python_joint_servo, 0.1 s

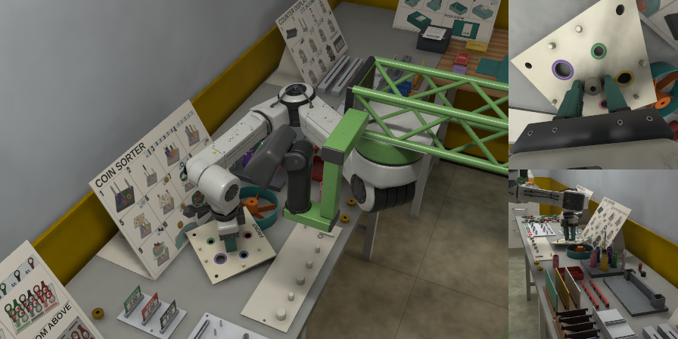R joints 44 89 -100 119 -100 92 39, 685 51 44, 3 -19 -98, 60 -78 17, 38. Torso joints 330. Base. Camera 148 942 1098, 36 -70 -62, -89 -45 -1
arm.servo_j([0.762, 1.551, -1.737, 2.078, -1.748, 1.609, 0.683])
arm.gripper.move(0.038)
torso.move(0.330)
base.move(0.000, 0.000, 0.000)

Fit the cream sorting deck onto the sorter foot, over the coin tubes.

arm.servo_j([0.761, 1.551, -1.738, 2.077, -1.749, 1.609, 0.683])
arm.gripper.move(0.018)
